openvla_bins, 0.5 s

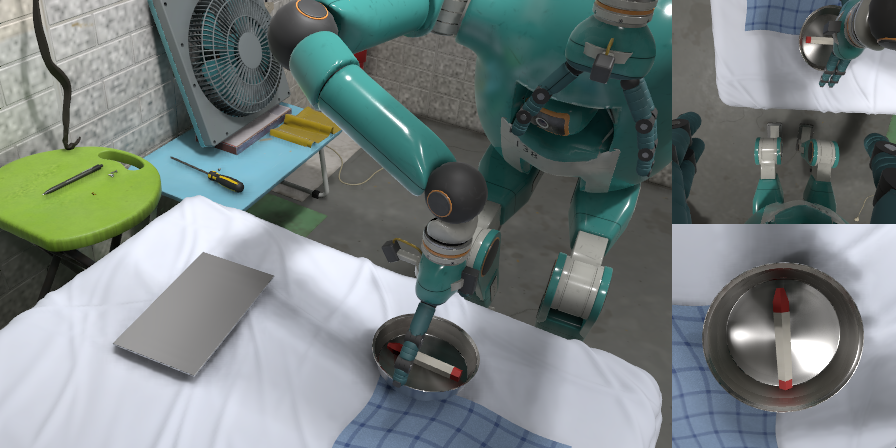R 128 153 913, -5 81 59, 48 -49 72, 126, tips 0 -101 127, 12 101 130, -12 101 130. L 290 -97 789, -6 81 59, -87 -33 36, 126, tips 0 75 145, 12 -74 147, -12 -74 147. Camera 718, 6 -81 -59

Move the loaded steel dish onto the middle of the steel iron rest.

125 150 143 128 128 128 255 128 133 132 128 124 130 128 126 129 128 128 128 128 128 128 255 128 128 128 128 128 128 128 128 128
